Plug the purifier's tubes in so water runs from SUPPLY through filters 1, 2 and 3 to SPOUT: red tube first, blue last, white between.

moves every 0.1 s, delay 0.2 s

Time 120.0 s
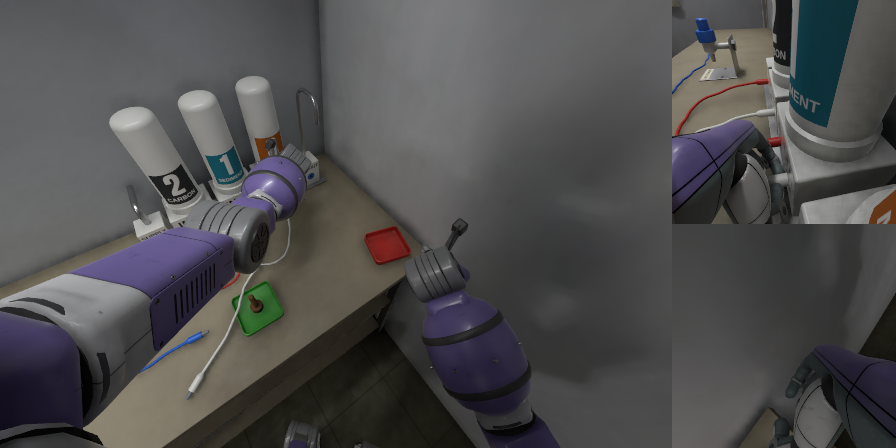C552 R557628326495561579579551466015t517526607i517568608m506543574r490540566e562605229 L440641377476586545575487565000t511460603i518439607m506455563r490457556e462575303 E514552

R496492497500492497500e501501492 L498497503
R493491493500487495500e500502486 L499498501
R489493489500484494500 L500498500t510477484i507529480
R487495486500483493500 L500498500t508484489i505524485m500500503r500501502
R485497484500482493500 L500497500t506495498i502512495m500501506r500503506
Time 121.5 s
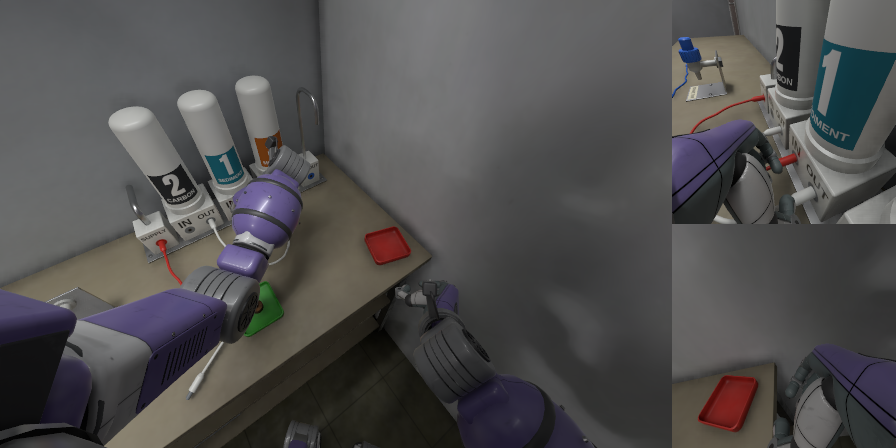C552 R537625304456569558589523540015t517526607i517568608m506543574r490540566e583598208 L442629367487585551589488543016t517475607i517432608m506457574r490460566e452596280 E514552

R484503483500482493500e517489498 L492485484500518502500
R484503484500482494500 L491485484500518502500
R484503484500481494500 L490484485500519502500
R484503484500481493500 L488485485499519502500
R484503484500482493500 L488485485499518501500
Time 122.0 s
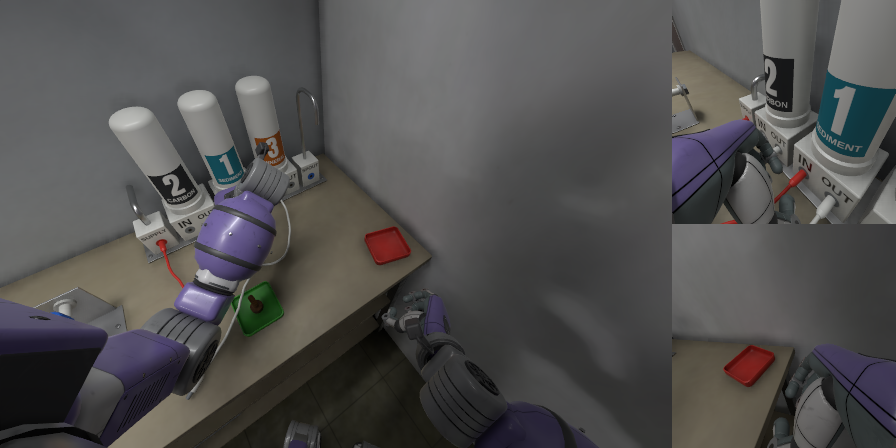C552 R527627294448575540571512570015t517526607i517568608m506543574r490540566e591593207 L439620357503585552599492506016t517475607i517432608m506457574r490460566e438601267 E514552

R484503484500482494500 L488485486500518501500e466496479
R485504484500482494500 L487486487500518502500e464493480
R484504484500481493500 L486485486500519502500
R484504484500482493500 L487485486500519501500
R484504484500482494500e507495509 L486486487500519501500
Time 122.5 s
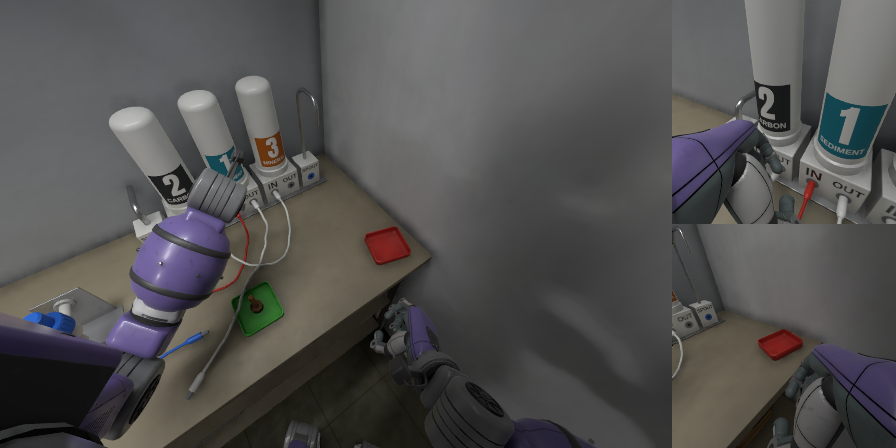C552 R519629285447581524547505588015t517526607i517568608m506543574r490540566e595590208 L433613350516586548597495476016t517475607i517432608m506457574r490460566e420599255 E514552

R485504485500482494500 L486486487499519502500
R487503487500482494500 L486486487499519502500
R490502490500483494500 L485486487500519502500
R492502493500486495500 L485486487500518501500
R495501496500492497500 L485486488500518501500
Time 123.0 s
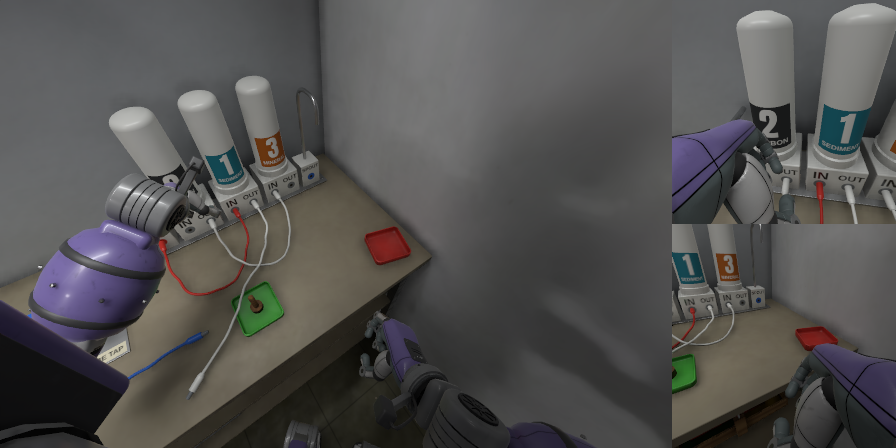C552 R512631277452587507516500599015t517526607i517568608m506543574r490540566e598588213 L426605342529587539582498444016t517475607i517432608m506457574r490460566e403591243 E514552

L485486488500519502500
L486487489499519502500
L487489491499518501500
L489492493500516501500e485480489
L492494495500514501500e488484492
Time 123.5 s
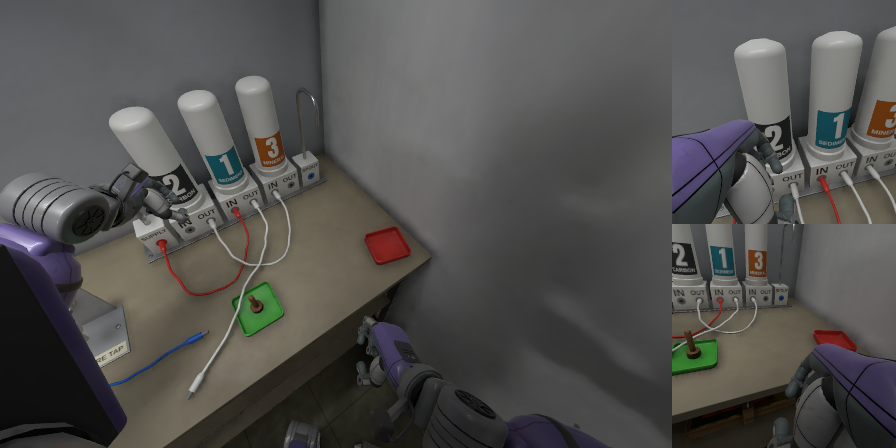C552 R510632275455589503506500600015t517526607i517568608m506543574r490540566e598588215 L419598336538589527559499419016t517475607i517432608m506457574r490460566e392579234 E514552

L496496497500509501500
hold
hold
hold
B500500503
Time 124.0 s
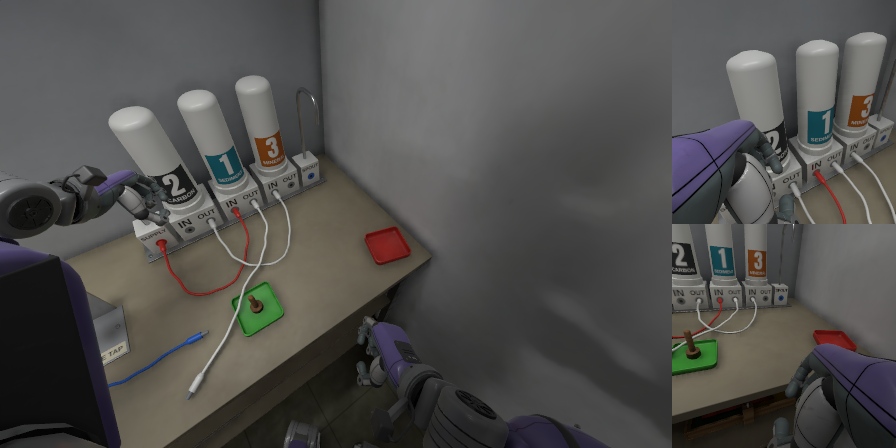C552 R510631275455589503506500600015t517526607i517568608m506543574r490540566e598588215 L417596333541589520544500410016t517475607i517432608m506457574r490460566e389575231 E514552

B500502510
B501504521
L499500500 B502507532
B502509543
B502511551
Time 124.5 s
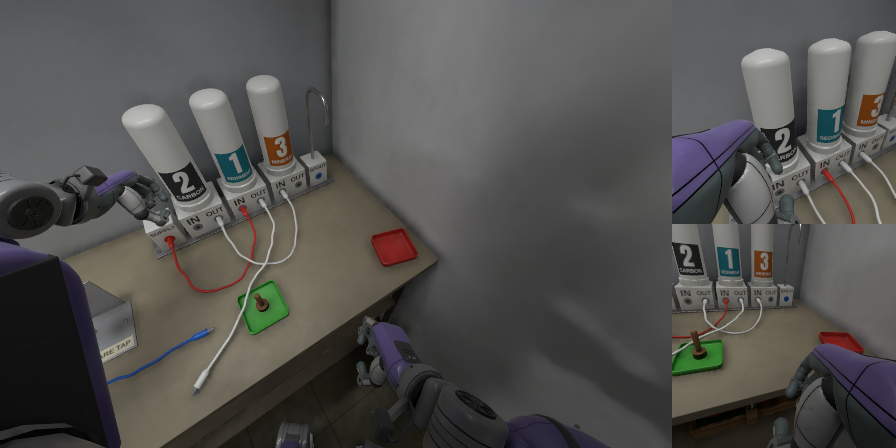C552 R510631275455589503506500600015t517526607i517568608m506543574r490540566e598588215 L416596333541589520544500410016t517475607i517432608m506457574r490460566e389575231 E514552

B502513561
B503514567
B503515572
B503516577
B503517580
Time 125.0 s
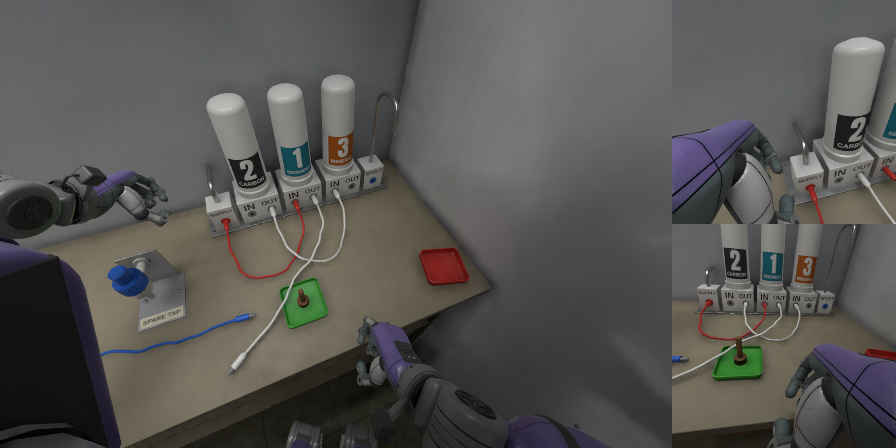C552 R510631275455589503506500600015t517526607i517568608m506543574r490540566e598588215 L416596333541589520544500410016t517475607i517432608m506457574r490460566e389575231 E514552

B503517580
B503517580
B503516577
B503515572
B503514568
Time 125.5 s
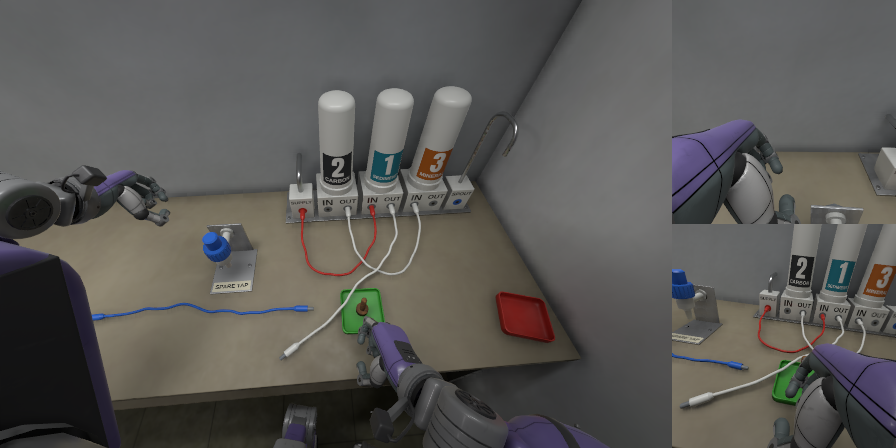C552 R510631275455589503506500600015t517526607i517568608m506543574r490540566e598588215 L416596333541589520544500410016t517475607i517432608m506457574r490460566e389575231 E514552

B503513562
B503511553
B502509544
B501507534
B501505522
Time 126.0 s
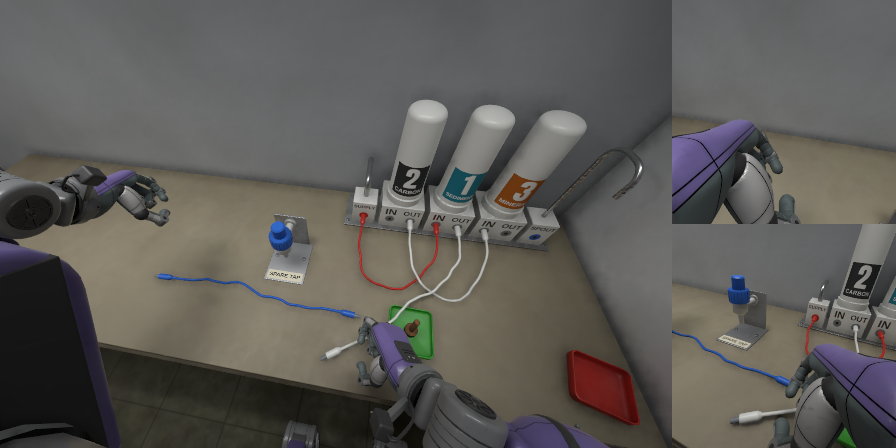C552 R510631275455589503506500600015t517526607i517568608m506543574r490540566e598588214 L417596333541589520544500410016t517475607i517432608m506457574r490460566e389575231 E514552

B501503512
hold
hold
hold
hold
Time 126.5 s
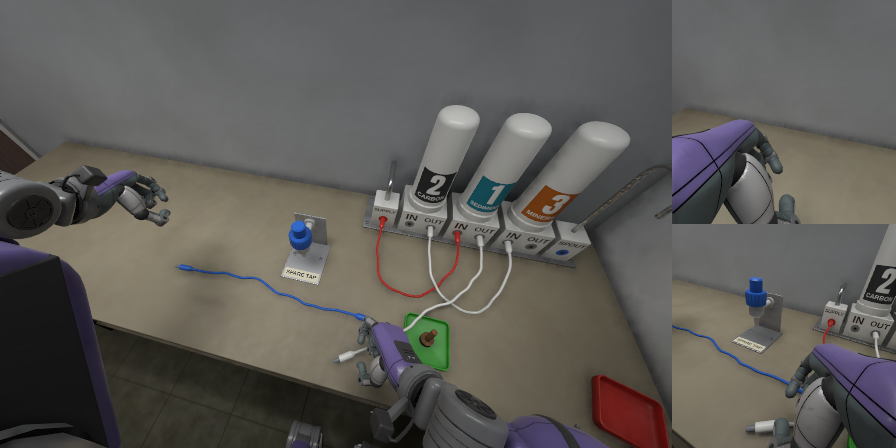C552 R510631275455589503506500600015t517526607i517568608m506543574r490540566e598588215 L416596333541589520544500410016t517475607i517432608m506457574r490460566e389575231 E514552

hold
R501502500500497500500
R501505499500493500500
R501509498500488500500
R502511499500485500500
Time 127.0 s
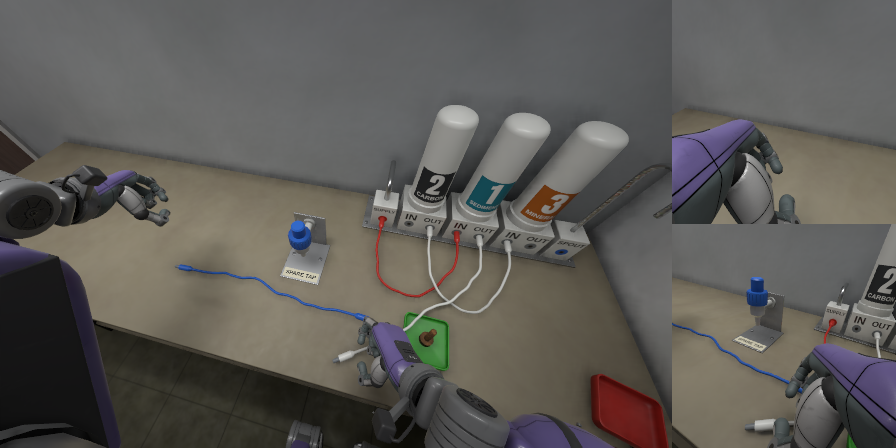C552 R511632275455589501501500600015t517526607i517568608m506543574r490540566e600586215 L416596333541589520544500410016t517475607i517432608m506457574r490460566e389575231 E514552

R502512500500484500500
R501512500500484500500
R501509500500485500500
R501506501500488500500
R500503501500493500500
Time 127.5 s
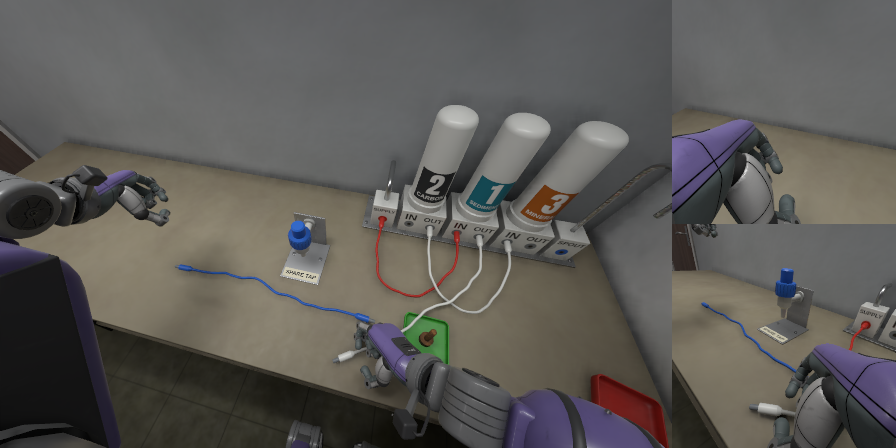C552 R511638274457589488473500596015t517526607i517568608m506543574r490540566e605581223 L416596333541589520544500410016t517475607i517432608m506457574r490460566e389575231 E514552

hold
hold
hold
hold
R492508505499496501500
R486516510499493501500
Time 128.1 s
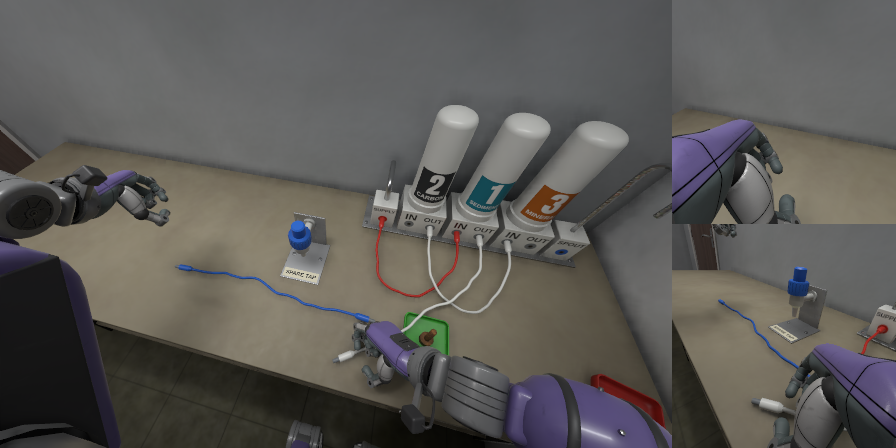C552 R511639274457589486467500595015t517526607i517568608m506543574r490540566e606579225 L416596333541589520544500410016t517475607i517432608m506457574r490460566e389575231 E514552

R486519510
R489517505500498500500
R494513501
R498510500
R500506500
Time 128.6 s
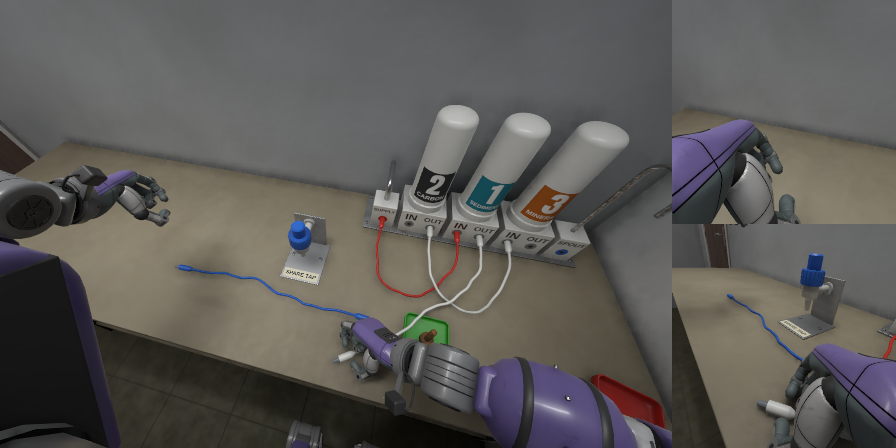C552 R505647277458589482461500592015t517526607i517568608m506543574r490540566e600584231 L416596333541589520544500410016t517475607i517432608m506457574r490460566e389575231 E514552

hold
hold
Rt500505500i500495500
hold
Ri500495500
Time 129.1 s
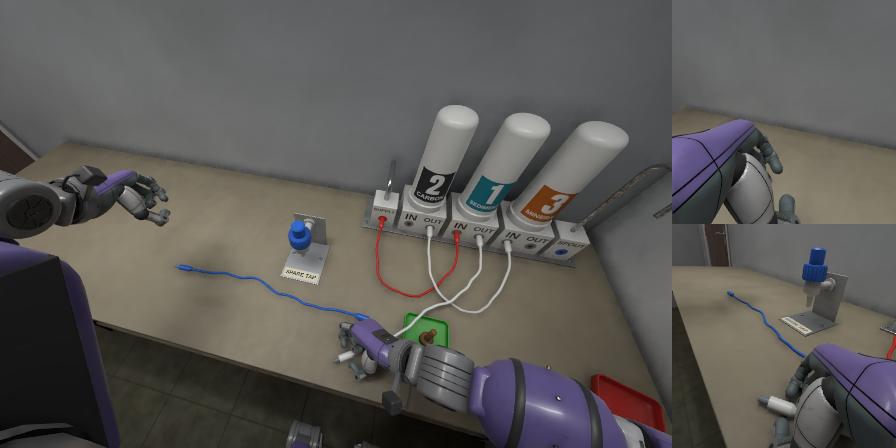C552 R505649277458589482461500592013t517527606i517567608m506543574r490540566e600585231 L416596333541589520544500410016t517475607i517432608m506457574r490460566e389575231 E514552

Ri501495500
Rt500501500i501495500
Rt500502500i501495500
Rt500503500i500495500
Rt500504500i500497500
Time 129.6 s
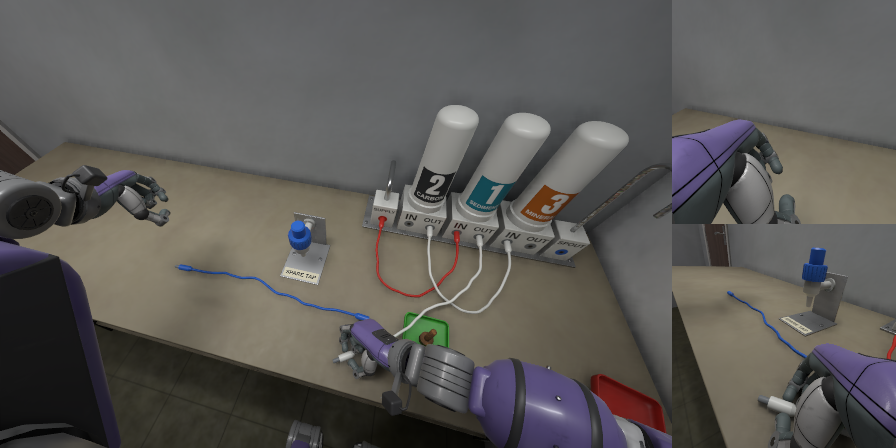C552 R505649277458589482461500592005t517531607i519559608m506543574r490540566e600585231 L416596333541589520544500410016t517475607i517432608m506457574r490460566e389575231 E514552

Rt500502498i500496498r500500499
Rt501508496i502491495m500501498r500500497
Rt502513492i503487491m500500497
Rt502514493i503487492m500500497r500500497
Rt501510495i502489494m500500497r500500497
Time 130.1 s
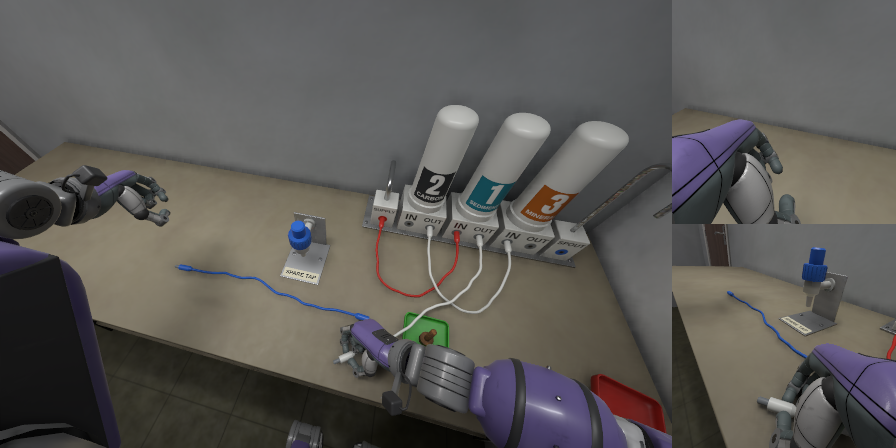C552 R505649277458589482461500592001t518534606i519557608m507544572r490540564e600585231 L416596333541589520544500410016t517475607i517432608m506457574r490460566e389575231 E514552

Rt500506498i501493497m500500497r500500497
Rm500500497r500500497
Rm500500497r500500497
Rt501506497m500500497
R499498500t501510495i502489494m500500497r500501498
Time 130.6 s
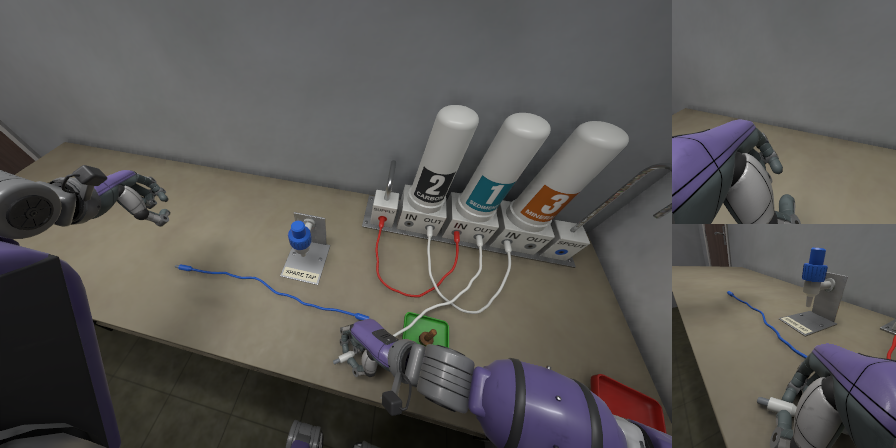C552 R505649277458589482461500592001t517534606i518557608m507543567r490540559e600585231 L416596333541589520544500410016t517475607i517432608m506457574r490460566e389575231 E514552

R499494500t502514492i503486491m500501498e502497504
R499490503500501500500m500501498r500501499
R500487507t502515492i503485491r500501499
R499485511500502500500m500501499
R497485516500502500500
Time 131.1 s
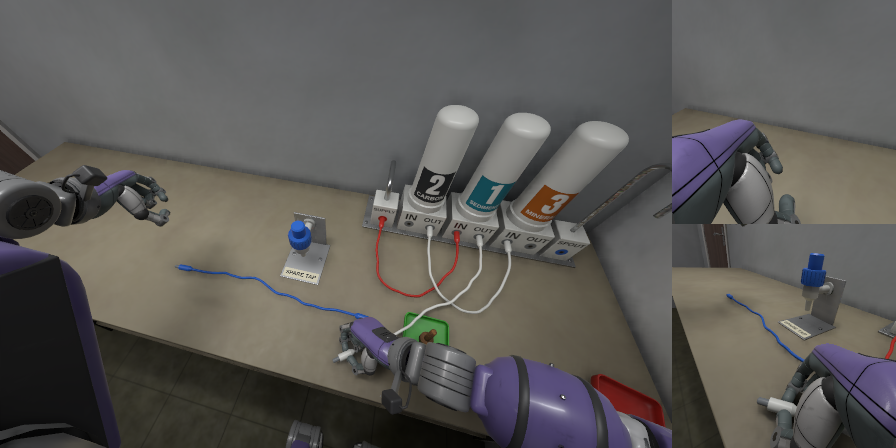C552 R505645279458589482462500592001t517534606i519557608m507544563r490541557e600583233 L416596333541589520544500410016t517475607i517432608m506457574r490460566e389575231 E514552

R496487519500502500500r500501499
R496490521500502500500
R496492523500503500500
R496495524499504500500
R496496523499507500500
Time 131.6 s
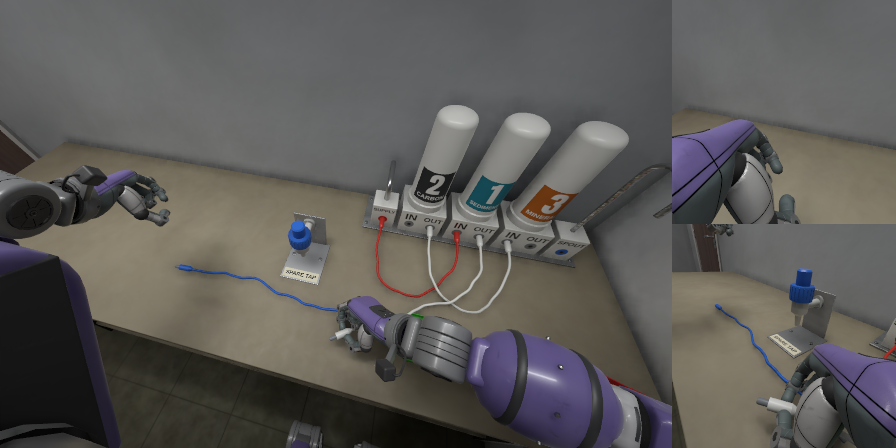C552 R503639289457589484466500594002t517534606i519557608m507545563r490543556e598583239 L416596333541589520544500410016t517475607i517432608m506457574r490460566e389575231 E514552

R498496524500511499500
R500496522499514499500e489509502
R503496523499518500500e488510500
R506496522499520500500
R509496521499520500500t502516491i503484490
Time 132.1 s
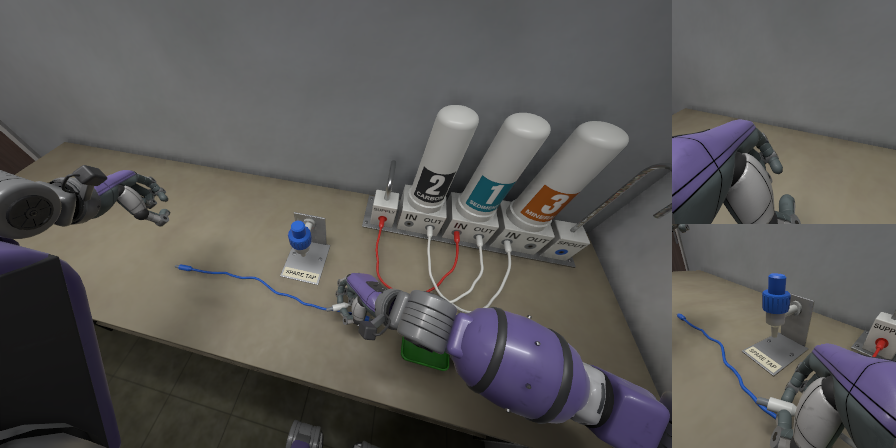C552 R503637302455589492487503599002t517534606i519557608m507545563r490543556e593587242 L416596333541589520544500410016t517475607i517432608m506457574r490460566e389575231 E514552

R511496520499520499500t502514492i502485491
R514496518499520499500i503485491
R515495517499520499500t502516491i503484490
R517496515499519499500t502515493i502485491e492505501
R518496515499520500500
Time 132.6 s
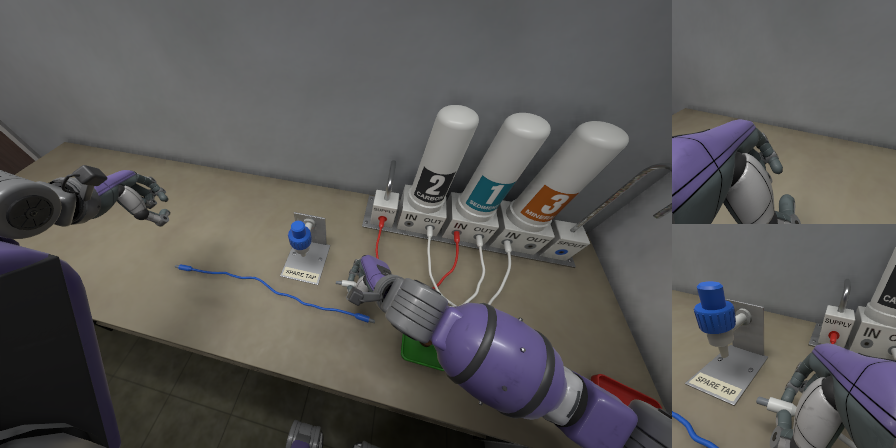C552 R510634313455589508527505596001t518534606i519557608m507545563r490543556e586592240 L416596333541589520544500410016t517475607i517432608m506457574r490460566e389575231 E514552

R518496513499519500500
R519496512498519499500
R520496511498520499500
R520496511499520500500
R520497511499519500500e492502504
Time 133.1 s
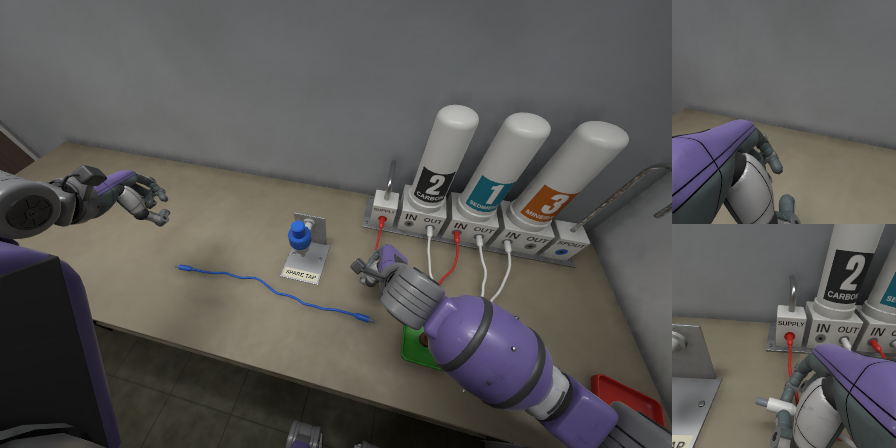C552 R519632320460590520557507582002t517534606i520556608m507545563r490543556e582595241 L416596333541589520544500410016t517475607i517432608m506457574r490460566e389575231 E514552

R521497511499519500500e492502506
R520498511499520500500e490503506
R519500511499520501500
R519500513499520501500
R519502514499519500500
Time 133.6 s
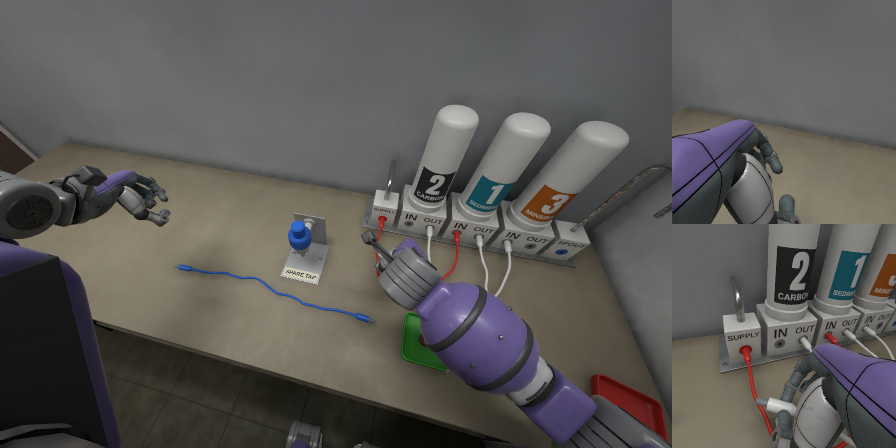C552 R530631326468589531582510556002t517534606i520556608m507545563r490543556e576597243 L416596333541589520544500410016t517475607i517432608m506457574r490460566e389575231 E514552

R518503515499519500500
R517505515499520501500
R515507515499520501500e484499514
R513509516500519500500e483497516
R512511517500519500500e481497517
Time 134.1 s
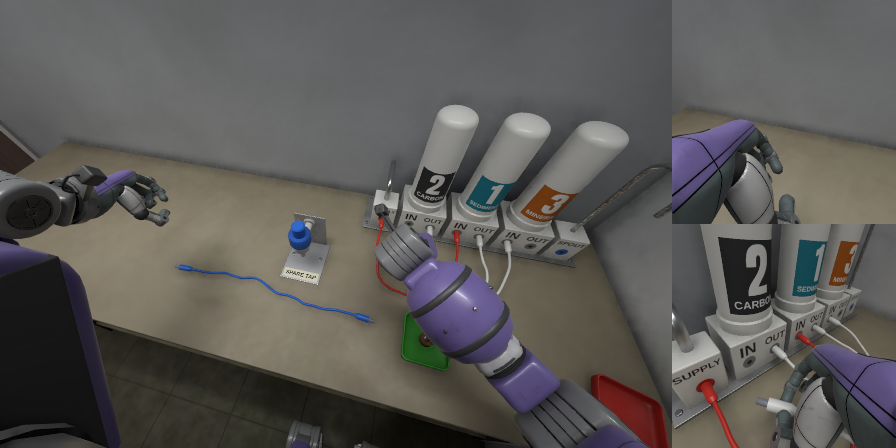C552 R540633335479590539597512523002t517534606i520556608m507545563r490543556e568597249 L416596333541589520544500410016t517475607i517432608m506457574r490460566e389575231 E514552

R510512516499519501500t503516490i502484489
R507513514499520501500
R504511512499519501500t504519488i503481487
R502510510499517501500t503516491i503484490m500500499
R502505506500511500500
